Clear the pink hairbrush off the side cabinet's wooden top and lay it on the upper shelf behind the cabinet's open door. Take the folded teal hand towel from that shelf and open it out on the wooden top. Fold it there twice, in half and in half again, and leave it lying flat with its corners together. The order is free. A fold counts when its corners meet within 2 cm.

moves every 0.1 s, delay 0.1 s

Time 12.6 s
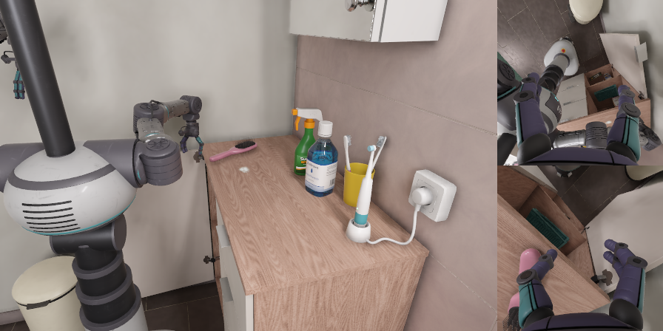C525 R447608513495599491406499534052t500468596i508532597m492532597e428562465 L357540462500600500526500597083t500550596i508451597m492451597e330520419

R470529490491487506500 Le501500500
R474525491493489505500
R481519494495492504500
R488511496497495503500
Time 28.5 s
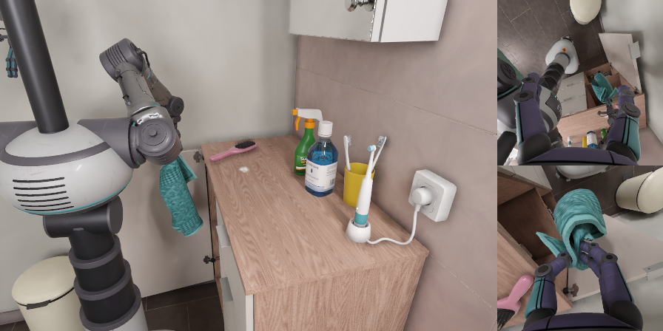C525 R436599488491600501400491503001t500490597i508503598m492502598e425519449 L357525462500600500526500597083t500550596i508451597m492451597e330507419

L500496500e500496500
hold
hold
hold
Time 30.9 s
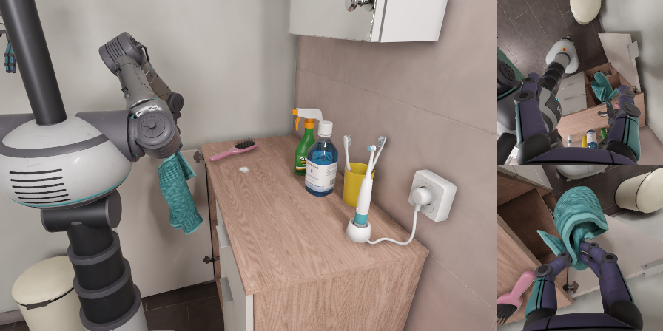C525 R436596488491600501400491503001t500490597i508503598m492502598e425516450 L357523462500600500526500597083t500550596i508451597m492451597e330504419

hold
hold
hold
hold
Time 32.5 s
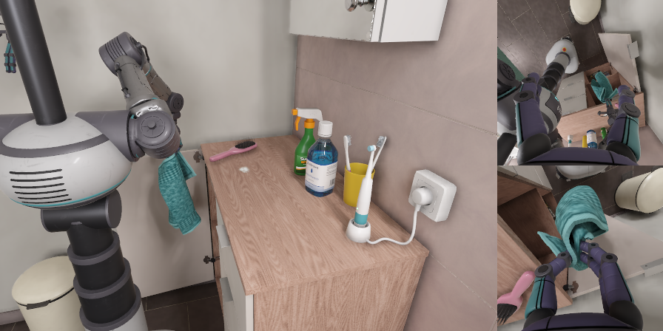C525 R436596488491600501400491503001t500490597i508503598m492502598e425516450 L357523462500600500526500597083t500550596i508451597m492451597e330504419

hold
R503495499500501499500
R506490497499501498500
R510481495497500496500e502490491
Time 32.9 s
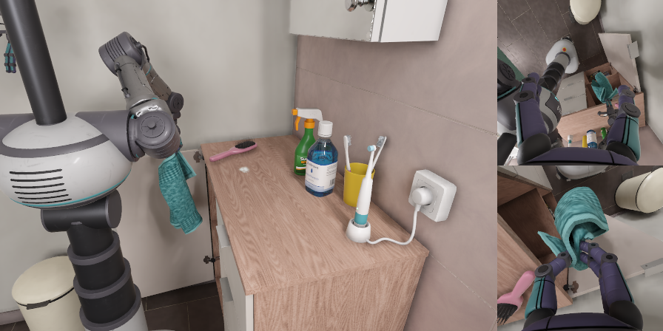C525 R437596488491600501400491504001t500490597i508503598m492502598e425516449 L357523462500600500526500597083t500550596i508451597m492451597e330504419

R514473493496501494500e504486488
R518466491496501492500e503485485
R520463490495502491500e502486484
R522464489496504492500e502487484
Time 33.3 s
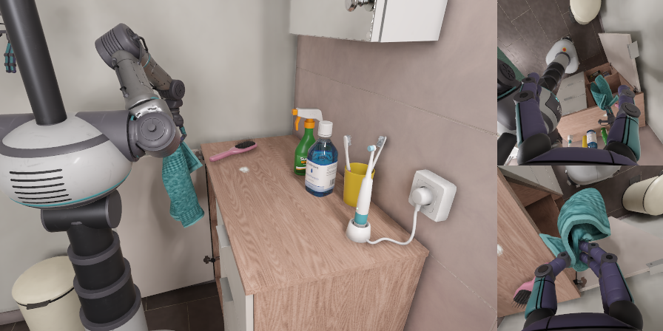C525 R443585485500600496400500505001t500490597i508503598m492502598e426511444 L357523462500600500526500597083t500550596i508451597m492451597e330504419

R525466488498507493500e503488485
R529470486501511494500
R532474485503515495500
R533476484504517496500
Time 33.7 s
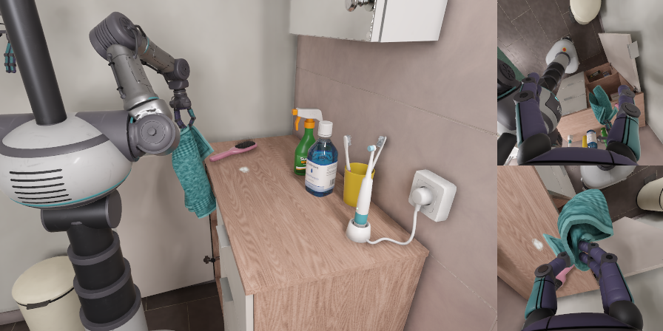C525 R453571480509599493402510515001t500490597i508503597m492502598e427505438 L357523462500600500526500597083t500550596i508451597m492451597e330504419

R534478484505519497500
R535478484506519497500
R535478484506519496500e510492491
R532480486506518497500
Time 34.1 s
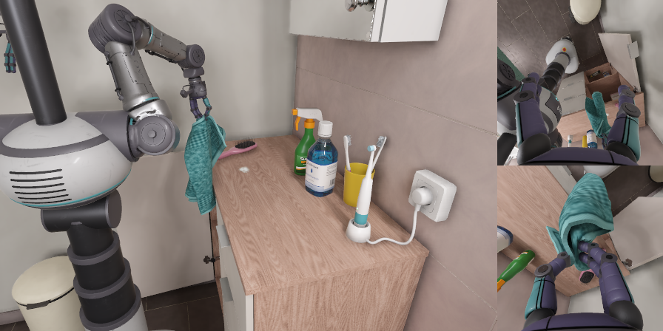C525 R468561474513599497410513541001t500490597i508503597m492502598e430502433 L357523462500600500526500597083t500550596i508451597m492451597e330504419

R528482488505516497500
R520487491503511498500e500501502
R512491494502507498500e497502504
R505496497e498501502 L500500500
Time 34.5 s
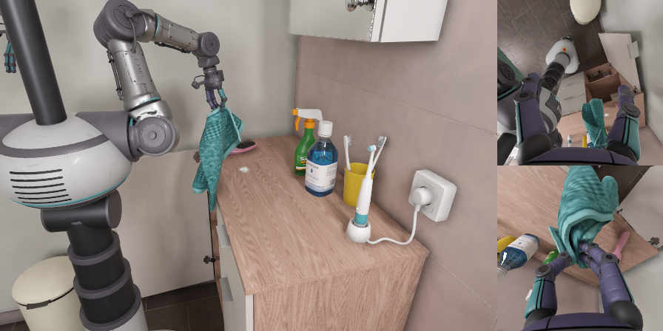C525 R480554468517599501422512561001t500490597i508502597m492502598e432500431 L357523462500600500526500597083t500550596i508451597m492451597e330504419

R502499499e500501501
hold
R500499500
hold
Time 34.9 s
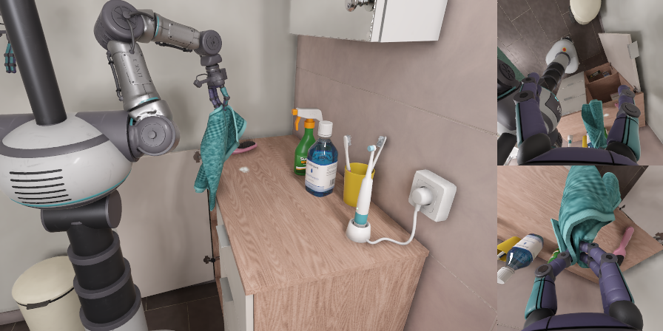C525 R481553468518598501424513563001t500490597i508502597m492502598e432501432 L357523462500600500526500597083t500550596i508451597m492451597e330504419

hold
hold
hold
hold
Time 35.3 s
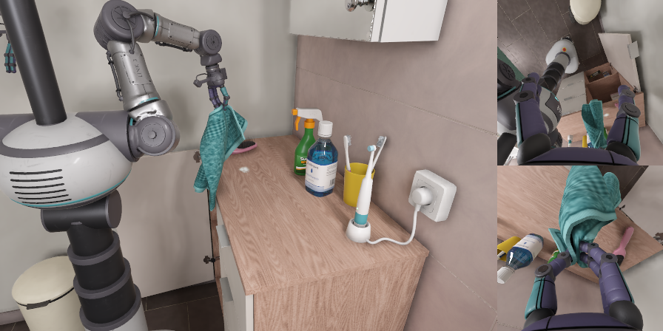C525 R481553468518598501424513563001t500490597i508502597m492502598e432501432 L357523462500600500526500597083t500550596i508451597m492451597e330504419

hold
hold
hold
hold
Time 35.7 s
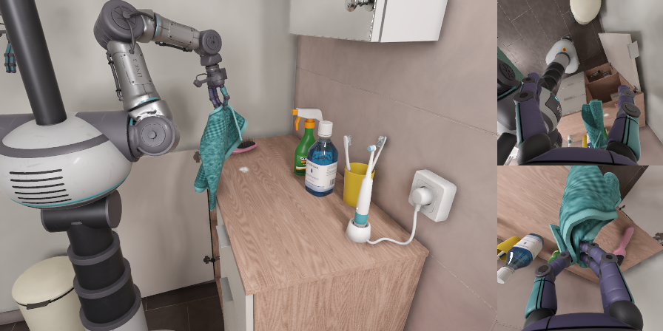C525 R481553468518598501424513563001t500490597i508502597m492502598e432501432 L357523462500600500526500597083t500550596i508451597m492451597e330504419

hold
hold
hold
hold
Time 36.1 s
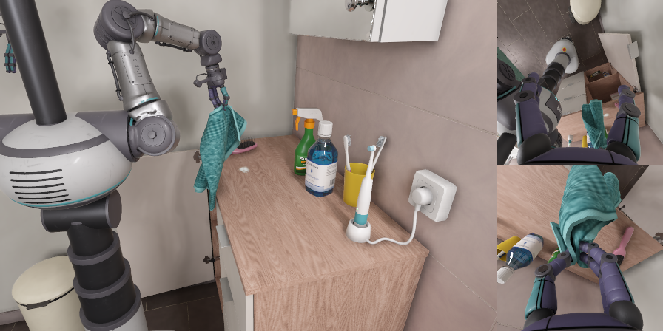C525 R481553468518598501424513563001t500490597i508502597m492502598e432501432 L357523462500600500526500597083t500550596i508451597m492451597e330504419

hold
hold
hold
hold
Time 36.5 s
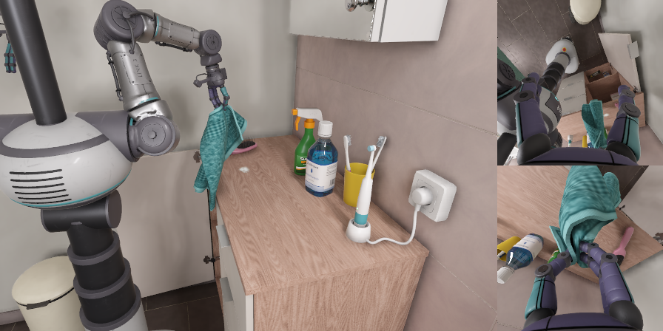C525 R481553468518598501424513563001t500490597i508502597m492502598e432501432 L357523462500600500526500597083t500550596i508451597m492451597e330504419

hold
hold
hold
hold
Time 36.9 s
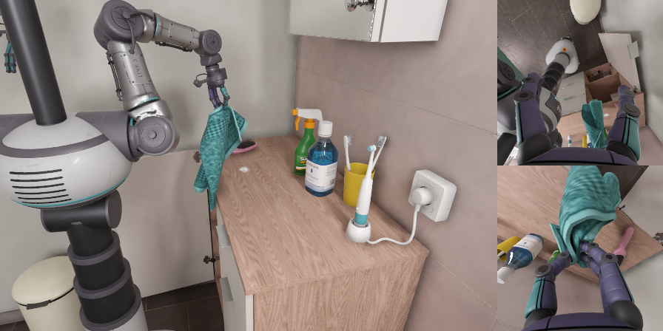C525 R481553468518598501424513563001t500490597i508502597m492502598e432501432 L357523462500600500526500597083t500550596i508451597m492451597e330504419

hold
hold
hold
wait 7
R501502501500498500500
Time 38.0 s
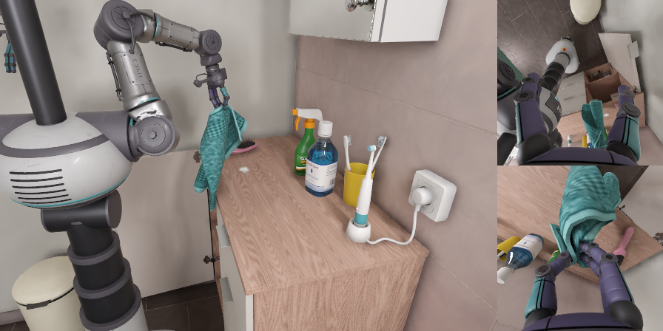C525 R481553468518598501424513563001t500490597i508502597m492502598e432501432 L357523462500600500526500597083t500550596i508451597m492451597e330504419

R503506503500495500500
R506511505499490500500e505501508
R508515507498486499500e506503512
R510519509498482498500e509504514
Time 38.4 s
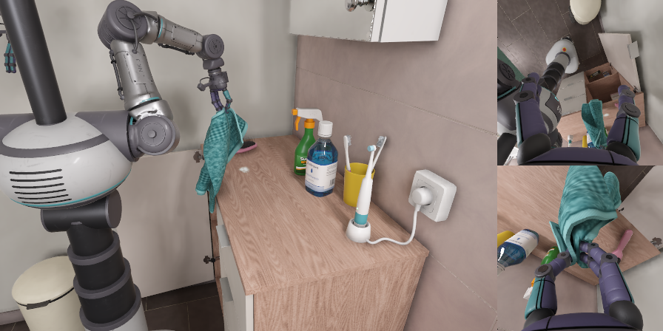C525 R483557469518598502417514555001t500490597i508503597m492502598e433501433 L357523462500600500526500597083t500550596i508451597m492451597e330504419

R511522511498480498500e511505516
R512523511498479499500e513506517
R512523511497478499500e514507517
R512523511497478498500e515508516
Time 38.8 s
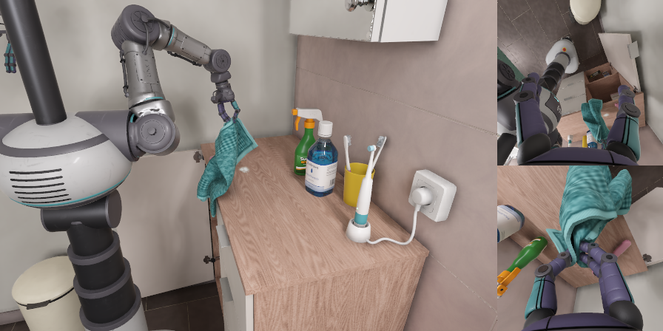C525 R488566474519598504405517528001t500490597i508503597m492502598e438503440 L357523462500600500526500597083t500550596i508451597m492451597e330504419

R513523511498478498500e514509517
R515522510498478498500e513511518
R517519510497479497500e513513518
R520516511496479496500e516513516
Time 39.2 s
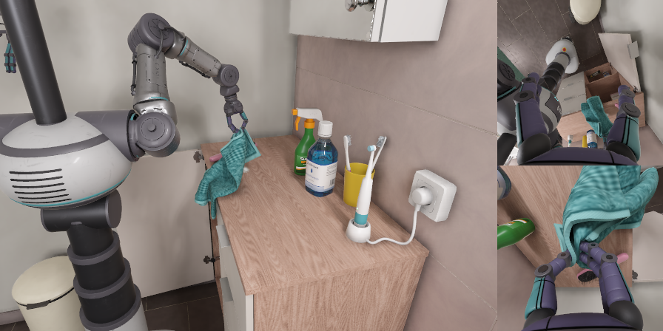C525 R494576479520598507402520496001t500490597i508503597m492502598e444507447 L357523462500600500526500597083t500550596i508451597m492451597e330504419

R523513511496479496500e518513515
R525511510496478496500e519513513
R526510510496479496500e519513512
R524509509497481496500e517513510
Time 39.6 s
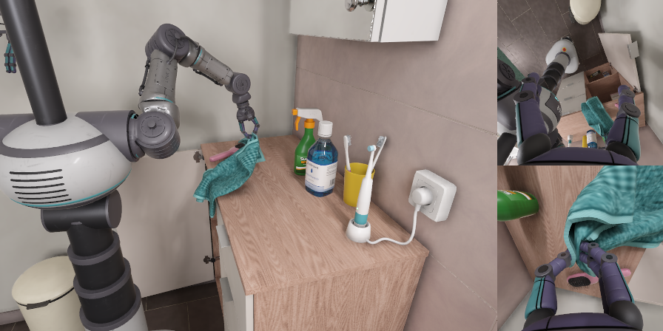C525 R504581483523597508410524465001t500490597i508503597m492502598e451512454 L357523462500600500526500597083t500550596i508451597m492451597e330504419

R521508508497484496500e516510507
R515505505498489497500e513506504
R509503503499493498500
R504501501500496499500
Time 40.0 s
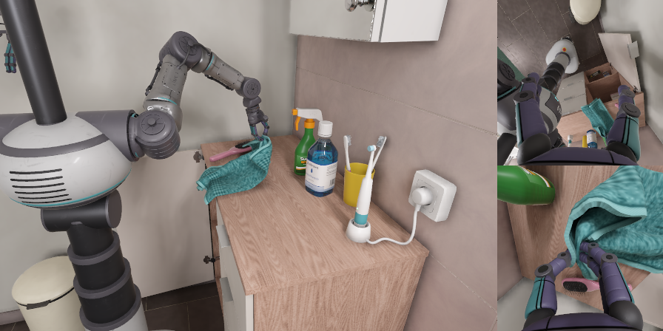C525 R512584486526596509420527446001t500490597i508503597m492501598e459517457 L357523462500600500526500597083t500550596i508451597m492451597e330504419

hold
hold
hold
hold
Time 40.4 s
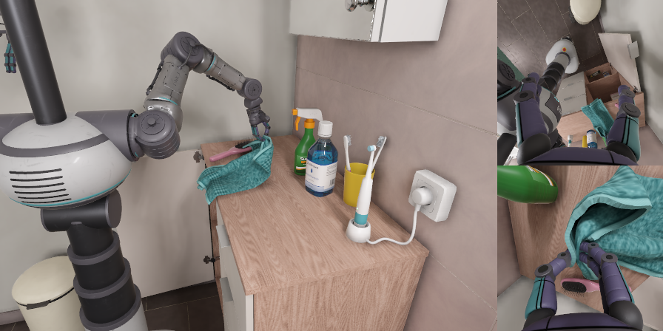C525 R512585486526596510421527445001t500490597i508503597m492501598e459517457 L357523462500600500526500597083t500550596i508451597m492451597e330504419

hold
hold
hold
hold
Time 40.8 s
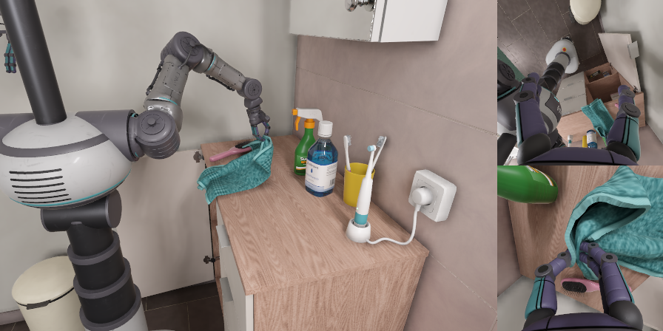C525 R512585486526596510421527445001t500490597i508503597m492501598e459517457 L357523462500600500526500597083t500550596i508451597m492451597e330504419

hold
hold
hold
hold
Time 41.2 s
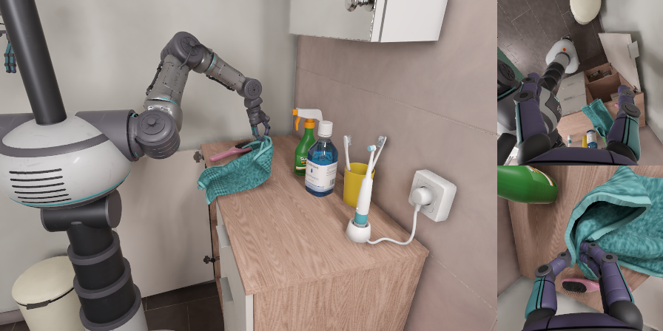C525 R512585486526596510421527445001t500490597i508503597m492501598e459517457 L357523462500600500526500597083t500550596i508451597m492451597e330504419

hold
hold
hold
R500500501
R502501502499498499500
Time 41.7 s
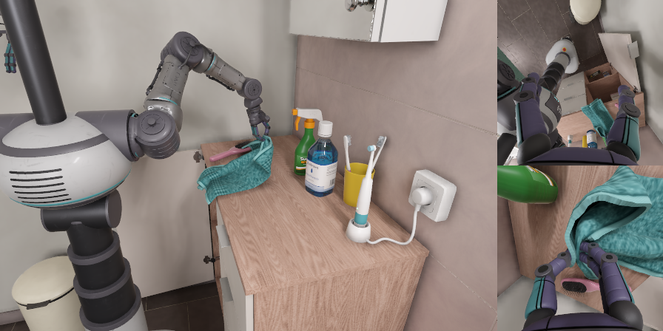C525 R512585486526596510421527445001t500490597i508503597m492501598e459517457 L357523462500600500526500597083t500550596i508451597m492451597e330504419

R504502503499497497500
R508505503500495495500e498509506
R511509503500493494500e501510506
R512513499499492494500
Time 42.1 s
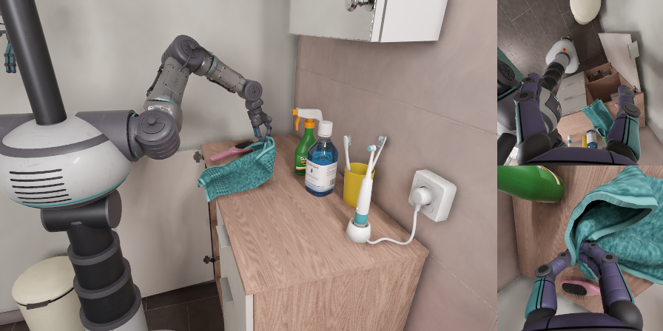C525 R515586488530595511426531440001t500490597i508503597m492501598e459519459 L357523462500600500526500597083t500550596i508451597m492451597e330504419

R513516493499493494500
R513519486499494496500
R512521481499495498500
R511522479499496499500
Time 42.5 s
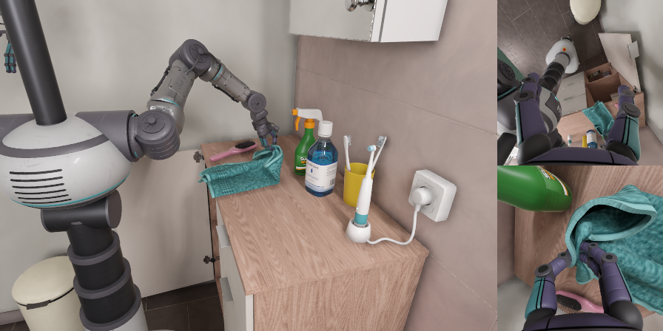C525 R520594484536593512434534433001t500490597i508503597m492501598e463521459 L357523462500600500526500597083t500550596i508451597m492451597e330504419

R510522480499498500500
R510521483500502500500
R508520486502506501500
R507517490504509501500
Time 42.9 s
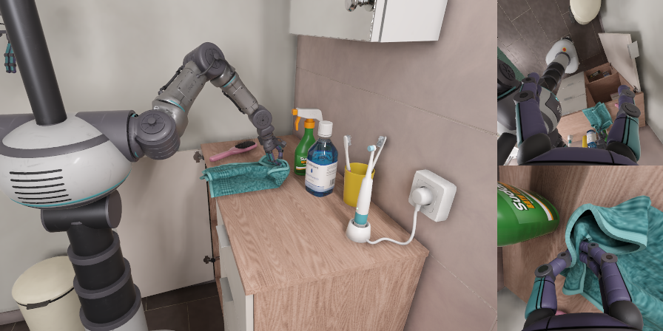C525 R524603476536593512434534433001t500490597i508503597m492501598e473522457 L357523462500600500526500597083t500550596i508451597m492451597e330504419

R505513494504510501500
R503509496503508501500
R502506498502506501500
hold
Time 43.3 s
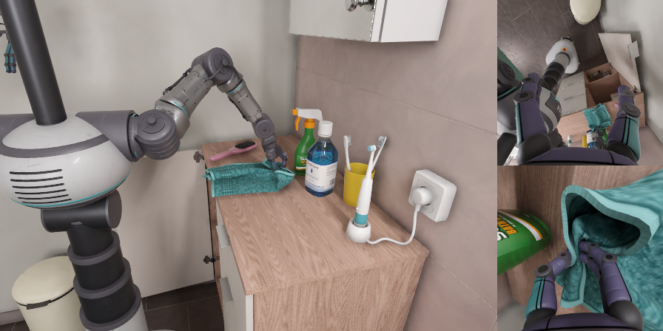C525 R526608474536593512426536443001t500490597i508503597m492501598e478525456 L357523462500600500526500597083t500550596i508451597m492451597e330504419

R500501500
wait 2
Rt500533471i500474480m500474479
Rt500519487i500490492m500490492
Rt500498498i500510499m500511499
Rt500489499i500517499m500518499
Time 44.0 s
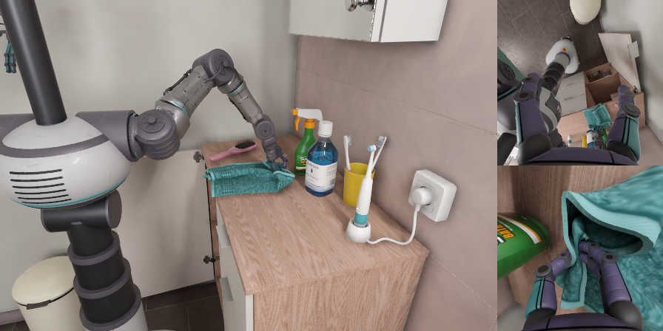C525 R526609474536593512425536445001t500490597i508503597m492502597e478526456 L357523462500600500526500597083t500550596i508451597m492451597e330504419

Rt500487500i500517500m500519500
Ri500515500m500513500
Rt500496500i500511500m500505500
Rt500501500i500508499
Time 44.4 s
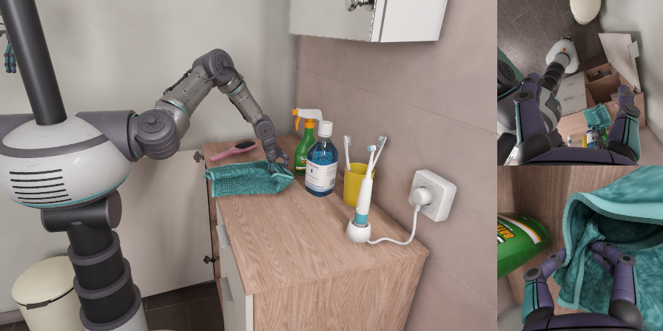C525 R526609474536593512425536445031t500478596i508520596m492521597e478526456 L357523462500600500526500597083t500550596i508451597m492451597e330504419

R500498500t500501500i500503500m500499500
R499494499t500507499i500495500m500495499
R498488499t500513497i500488499m500490498
R498482500501501500500t500514495i500486498m500489497
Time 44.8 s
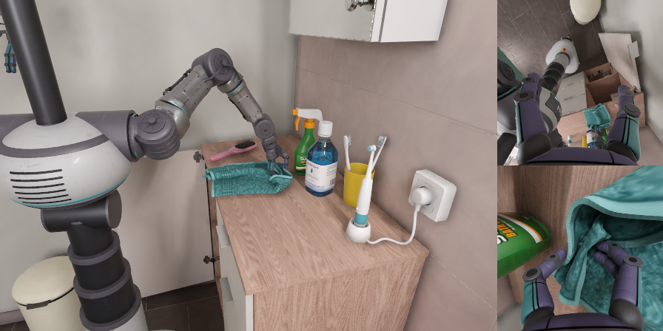C525 R526608474535593512425536445030t500480596i508522596m492520596e477525456 L357523462500600500526500597083t500550596i508451597m492451597e330504419

R496478502501502501500t500508497i500492498m500494498
R492476504501505502500t500494501i500504501m500505501
R488478509502509503500t500481504i500516503m500516503e478493505
R484483514503513505500t500479503i500518502m500518502
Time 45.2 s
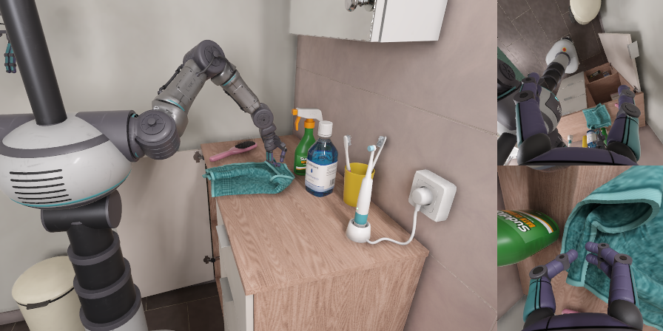C525 R524599474535593512423536448010t500491593i508512595m492512594e471521456 L357523462500600500526500597083t500550596i508451597m492451597e330504419

R482486516503515506500
R480488517503516507500t500492500m500507500
R480489517503516507500i500503500
R482490516503515506500
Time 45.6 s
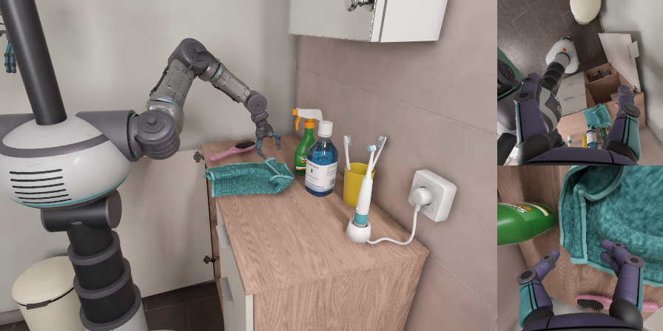C525 R517593481529595509411531467047t500470596i508529597m492529597e461521460 L357523462500600500526500597083t500550596i508451597m492451597e330504419

R486491513503512505500
R491494509502508504500
R495497504501505502500
hold
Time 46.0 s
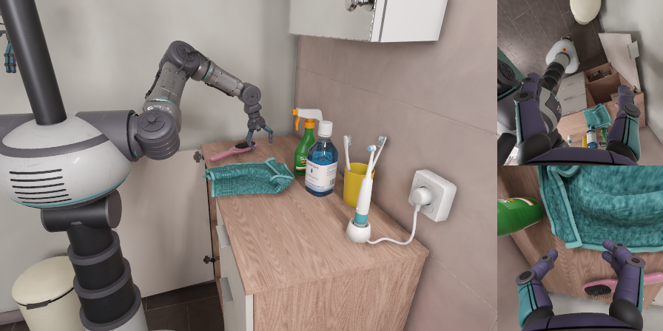C525 R511589486523597508404524484050t500469596i508530597m492530597e456523461 L357523462500600500526500597083t500550596i508451597m492451597e330504419

hold
R500500500
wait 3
R501499500
hold
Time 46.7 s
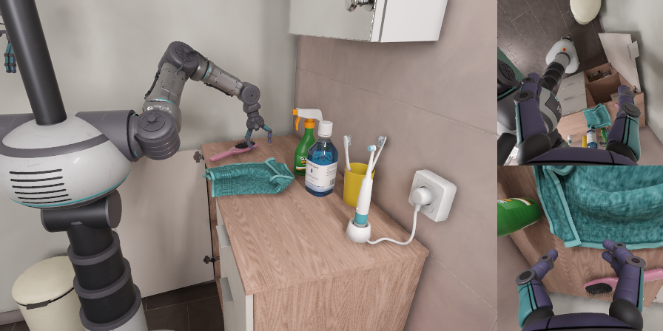C525 R510589487523597508404524486050t500469596i508530597m492530597e455523461 L357523462500600500526500597083t500550596i508451597m492451597e330504419

hold
hold
R499501500500503500500
R497502501500508500500t500503500i500498500m500498500
R494504503499515500500t500506500i500495500m500495500
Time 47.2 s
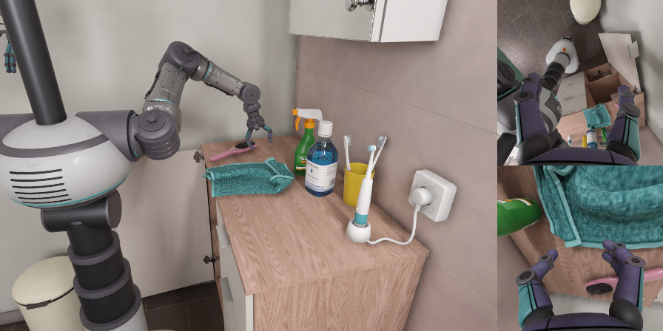C525 R510589487523597508404524488050t500469596i508530597m492530597e455523462 L357523462500600500526500597083t500550596i508451597m492451597e330504419

R492506504499522500500
R490507506499528500500t500504500i500495500m500495500
R489508506499532500500t500510499i500493499m500493499
R489509506499533500500t500501500i500499500m500499500
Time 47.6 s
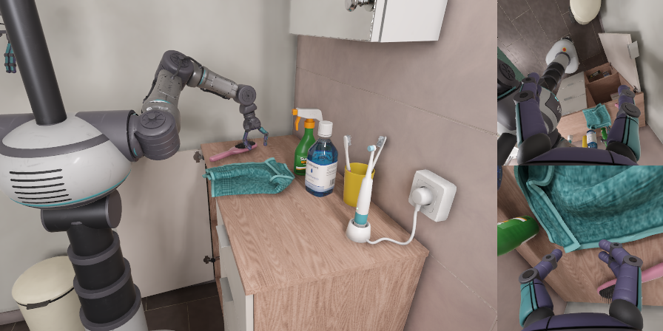C525 R507591488524597499404524516040t500474596i508525597m492525597e450529465 L357523462500600500526500597083t500550596i508451597m492451597e330504419

R489509507499534500500i500500501m500500501
R489509507499534500500i500501500m500501500
R489508506499534500500
R489508506499534500500
